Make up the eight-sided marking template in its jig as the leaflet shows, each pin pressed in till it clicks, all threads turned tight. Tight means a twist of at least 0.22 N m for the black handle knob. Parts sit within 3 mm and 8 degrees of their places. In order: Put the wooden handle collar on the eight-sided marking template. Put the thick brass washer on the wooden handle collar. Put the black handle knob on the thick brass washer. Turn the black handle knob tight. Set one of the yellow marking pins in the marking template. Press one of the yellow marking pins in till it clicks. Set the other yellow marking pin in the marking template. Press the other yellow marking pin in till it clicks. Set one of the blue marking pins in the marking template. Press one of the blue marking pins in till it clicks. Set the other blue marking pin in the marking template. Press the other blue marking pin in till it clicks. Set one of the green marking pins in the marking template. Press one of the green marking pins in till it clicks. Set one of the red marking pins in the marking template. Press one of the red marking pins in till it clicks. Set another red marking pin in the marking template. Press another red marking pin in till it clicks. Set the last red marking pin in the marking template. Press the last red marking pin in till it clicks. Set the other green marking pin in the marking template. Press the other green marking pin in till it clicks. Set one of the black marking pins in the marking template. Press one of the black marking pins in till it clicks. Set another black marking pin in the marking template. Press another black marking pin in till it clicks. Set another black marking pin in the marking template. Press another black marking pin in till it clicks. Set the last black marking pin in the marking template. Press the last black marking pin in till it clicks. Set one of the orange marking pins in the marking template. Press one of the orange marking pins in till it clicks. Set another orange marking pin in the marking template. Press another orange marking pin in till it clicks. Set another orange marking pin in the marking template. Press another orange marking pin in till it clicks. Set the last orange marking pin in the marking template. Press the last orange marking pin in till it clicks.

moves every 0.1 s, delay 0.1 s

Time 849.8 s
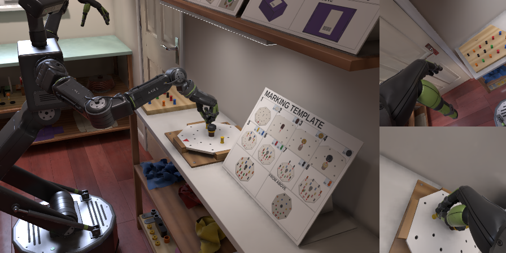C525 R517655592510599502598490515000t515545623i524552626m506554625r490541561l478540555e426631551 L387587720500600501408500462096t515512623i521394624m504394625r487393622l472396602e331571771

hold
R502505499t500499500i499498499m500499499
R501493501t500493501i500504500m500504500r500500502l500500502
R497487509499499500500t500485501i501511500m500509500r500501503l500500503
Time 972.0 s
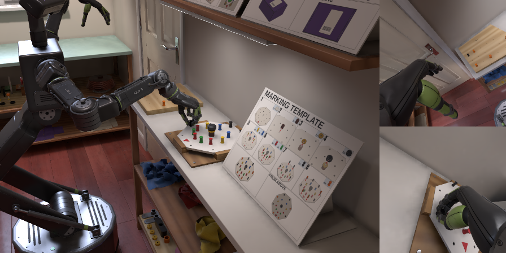C525 R501658595509600501598491516002t515538624i524557625m506554624r490543556l478542551e416628542 L387587720500600501408500462096t515512623i521394624m504394625r487393622l472396602e331571771

R500499501t500499500i500501500m500501500
R500497501t500497500i500503500m500503500
R500495501t500496500i500504500m500504500
R501485501
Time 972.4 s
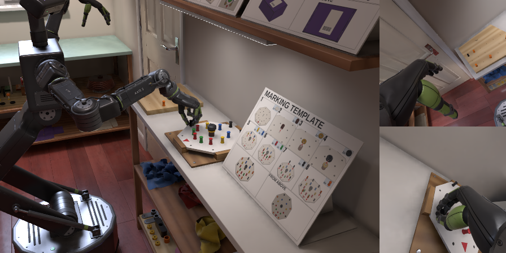C525 R501658595508600501598492516007t515536624i524560625m506556625r490543556l478542551e416628542 L388587719500600501408500462096t515512623i521394624m504394625r487393622l472396602e331571771

R503478501i500501500m500502500
R502483501t500499500m500502500r500499502l500499501
Rt500499500m500503500r500498503
Rt500498500r500498506l501498505
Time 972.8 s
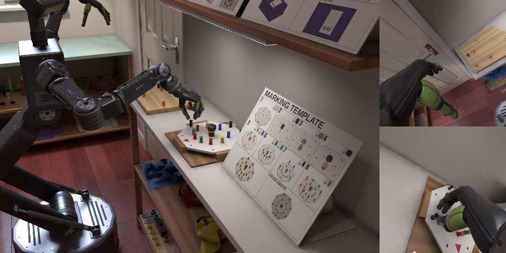C525 R502652595508600501598492516012t515533624i524562625m506560625r490542557l478541551e418628544 L388587719500600501408500462096t515512623i521394624m504394625r487393622l472396602e331571771

Ri500501500r500499504
Rl500499503
Rr500500502l500500502
Rt501504500i500495500m500496500r500500504l500500504
R499500500r500500504
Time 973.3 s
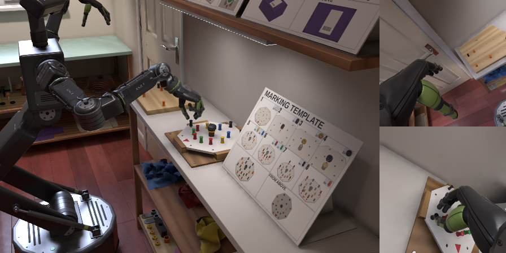C525 R502652595508600501598492516015t514532624i524562625m506562625r490540562l478539556e418628544 L388587719500600501408500462096t515512623i521394624m504394625r487393622l472396602e331571771

Ri500495500
Rt500503501i500495500m500496501
R499500501t500503501i500495500m500496501
R499503501t500504500i500494500m500496500
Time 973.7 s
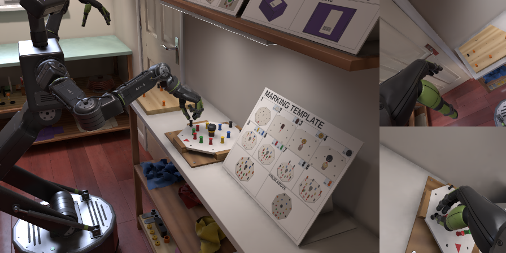C525 R502652595508600501598492516006t515536624i524557626m506557625r490540566l478539560e418628543 L388587719500600501408500462096t515512623i521394624m504394625r487393622l472396602e331571771

R499506501t500506500m500494500
R499509500t500504499i499498499m500498499
R499512500t500505499i499498499m500497499r500500498l501500498
R499518500t501504498i499497499m500497498r500500497
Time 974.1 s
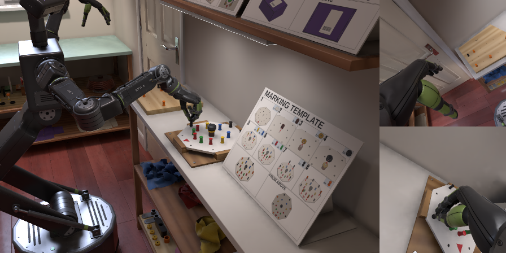C525 R502654595509600501598491516000t515542624i524551626m506552626r490540566l478539560e417628543 L388587719500600501408500462096t515512623i521394624m504394625r487393622l472396602e331571771

R500519500t501503499l501500497
R501516500r500500497
R502515500m500497499l500500498
Rr500501498l500501498
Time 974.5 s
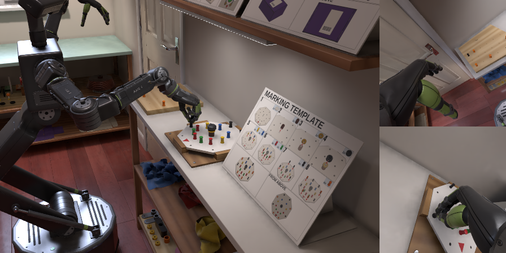C525 R501655595510599502598490516000t515543623i524551625m506552625r490540563l479539557e416628542 L387587720500600501408500462096t515512623i521394624m504394625r487393622l472396602e331571771

hold
R502508500t501502500i499499500m500499499
R502496501t501495501i500505501m500505500r500500502l500500502
R501488506t500488501i501512501m500511500r500499504l500498503
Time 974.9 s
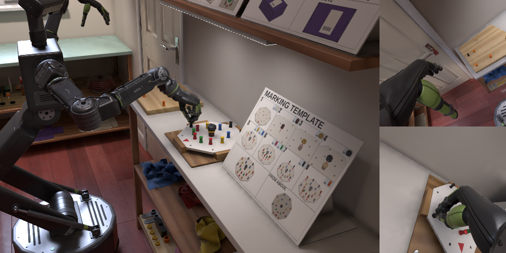C525 R501655595509600501598491516000t515542624i524551626m506552625r490541561l479540555e417628543 L387587720500600501408500462096t515512623i521394624m504394625r487393622l472396602e331572771

R497483515500498500500t500487500i502514500m500513500r500499505
R490484529500496499500t500490500i500510499m500509500r500499503l500499503
R484488543500494499500
R481494551500492500500
